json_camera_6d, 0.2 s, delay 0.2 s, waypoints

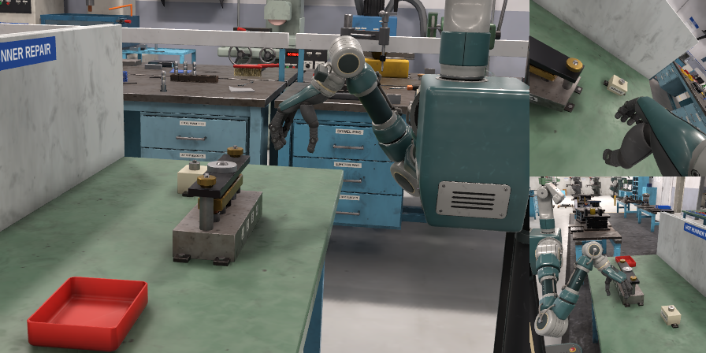R 65 -69 1609, -2 97 24, -91 -11 39, 60, tips 15 9 124, 21 84 126, 4 85 125, -12 85 122, -28 90 109. Base. Camera 450, 2 -97 -24
{"arm": {"position": [0.065, -0.069, 1.609], "rotation": [-0.408, 0.216, -0.887, -0.913, -0.115, 0.392], "gripper": 0.060, "thumb": [0.015, 0.009, 0.124], "index": [0.021, 0.084, 0.126], "middle": [0.004, 0.085, 0.125], "ring": [-0.012, 0.085, 0.122], "little": [-0.028, 0.090, 0.109]}, "base": [0.000, 0.000, 0.000]}

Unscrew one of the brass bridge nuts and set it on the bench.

{"arm": {"position": [0.046, -0.069, 1.567], "rotation": [-0.615, 0.176, -0.769, -0.788, -0.160, 0.594], "gripper": 0.028, "thumb": [0.016, 0.027, 0.123], "index": [0.021, 0.071, 0.125], "middle": [0.004, 0.074, 0.125], "ring": [-0.012, 0.074, 0.122], "little": [-0.027, 0.078, 0.109]}, "base": [0.000, 0.000, -0.001]}
